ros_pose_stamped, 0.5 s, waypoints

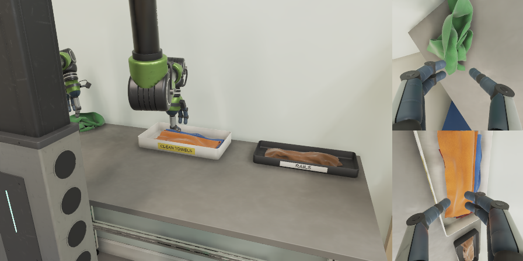R 488 -117 116, 47 0 -88, 88 0 47, 25, tips 0 -22 146, 12 21 147, -12 21 147. L 495 413 106, 11 18 -98, -48 -85 -22, 43, tips 0 31 146, 12 -30 147, -12 -29 147. Base. Camera -596 -626 566, 86 35 -37, 38 -93 0
right_pose: {position: {x: 0.4883, y: -0.1166, z: 0.1164}, orientation: {x: 0.686, y: 0.686, z: 0.170, w: 0.173}}
right_gripper: {position: 0.0255}
right_thumb: {thumb_x: 0.0000, thumb_y: -0.0218, thumb_z: 0.1457}
right_index: {index_x: 0.0115, index_y: 0.0208, index_z: 0.1465}
right_middle: {middle_x: -0.0115, middle_y: 0.0207, middle_z: 0.1470}
left_pose: {position: {x: 0.4947, y: 0.4131, z: 0.1061}, orientation: {x: -0.961, y: 0.253, z: -0.031, w: 0.104}}
left_gripper: {position: 0.0430}
left_thumb: {thumb_x: 0.0000, thumb_y: 0.0306, thumb_z: 0.1455}
left_index: {index_x: 0.0115, index_y: -0.0297, index_z: 0.1469}
left_middle: {middle_x: -0.0115, middle_y: -0.0293, middle_z: 0.1466}
base: {forward: 0.0000, left: 0.0000, turn_left: 0.000}

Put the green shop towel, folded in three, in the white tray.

right_pose: {position: {x: 0.4883, y: -0.1166, z: 0.1164}, orientation: {x: 0.687, y: 0.686, z: 0.167, w: 0.171}}
right_gripper: {position: 0.0253}
right_thumb: {thumb_x: 0.0000, thumb_y: -0.0213, thumb_z: 0.1456}
right_index: {index_x: 0.0115, index_y: 0.0209, index_z: 0.1465}
right_middle: {middle_x: -0.0115, middle_y: 0.0193, middle_z: 0.1469}
left_pose: {position: {x: 0.4972, y: 0.4336, z: 0.1001}, orientation: {x: -0.972, y: 0.214, z: -0.021, w: 0.092}}
left_gripper: {position: 0.0436}
left_thumb: {thumb_x: 0.0000, thumb_y: 0.0312, thumb_z: 0.1455}
left_index: {index_x: 0.0115, index_y: -0.0300, index_z: 0.1469}
left_middle: {middle_x: -0.0115, middle_y: -0.0298, middle_z: 0.1466}
base: {forward: 0.0000, left: -0.0004, turn_left: 0.000}
